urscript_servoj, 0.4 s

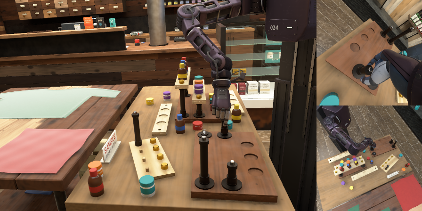R joints 85 23 -127 107 45 -41 62, 409 -10 88, -15 -18 -97, 65 72 -23, 21, tips 13 16 104, 13 63 105, 6 36 59, -8 34 52, -18 33 48. Torso joints 775. Base. Camera 1058 610 477, -48 -81 -34, -84 54 -7
servoj([1.4801, 0.4036, -2.2217, 1.8722, 0.7860, -0.7123, 1.0736])
rq_move(190)
set_thumb([0.013, 0.016, 0.104])
set_index([0.013, 0.063, 0.105])
set_middle([0.006, 0.036, 0.059])
set_ring([-0.008, 0.034, 0.052])
set_little([-0.018, 0.033, 0.048])
set_torso([0.775])
set_base([0.000, 0.000, 0.0000])

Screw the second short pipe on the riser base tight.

servoj([1.5533, 0.2960, -2.2908, 1.6891, 1.5444, -0.5400, -0.2417])
rq_move(189)
set_index([0.013, 0.062, 0.105])
set_middle([0.006, 0.037, 0.062])
set_ring([-0.008, 0.034, 0.054])
set_little([-0.017, 0.033, 0.049])
set_torso([0.774])
set_base([0.000, 0.000, -0.0001])
